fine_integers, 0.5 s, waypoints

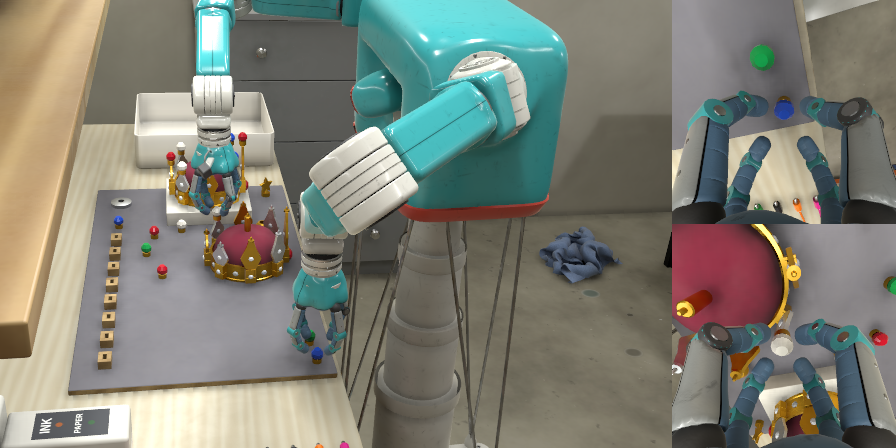R 389 -118 107, -1 1 -100, 50 -87 -2, 31, tips 0 -23 123, 21 0 122, 0 21 122, -22 0 123. L 261 257 53, 0 0 -100, -87 -50 0, 39, tips 0 26 123, 26 0 123, 0 -26 123, -26 0 123. Base. Camera 485 1356 819, -19 -87 -45, -98 19 5
38903,-11805,10676,-30184,-8085,151,3096,0,-2339,12254,2113,0,12237,0,2098,12246,-2161,0,12291,26092,25726,5347,27172,-15725,0,3875,0,2616,12342,2608,0,12328,0,-2599,12333,-2583,0,12324,0,0,0

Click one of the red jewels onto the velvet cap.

45493,-15620,11481,-30188,-8092,132,3784,0,-2554,12302,2554,0,12315,0,2565,12323,-2561,0,12291,26074,25736,5344,27175,-15724,4,3885,0,2658,12303,2670,0,12274,0,-2610,12328,-2572,0,12329,-15,0,0
